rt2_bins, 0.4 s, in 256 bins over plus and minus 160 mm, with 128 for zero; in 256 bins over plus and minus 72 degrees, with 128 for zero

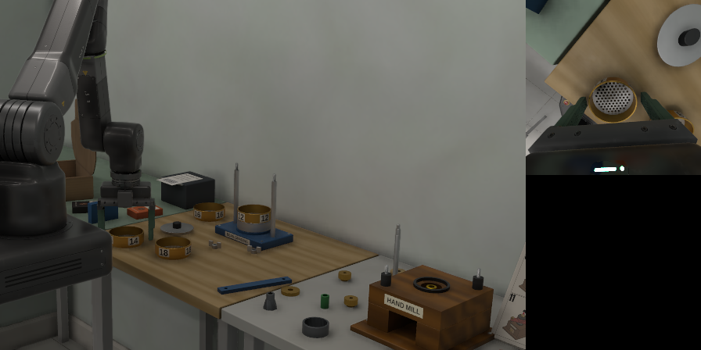R 383 150 21, 0 0 -100, 79 -62 0, 99. Base. Camera -674 -1419 658, 66 70 -25, 73 -68 3

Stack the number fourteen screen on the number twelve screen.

0 127 128 128 128 128 128 95 128 128 128
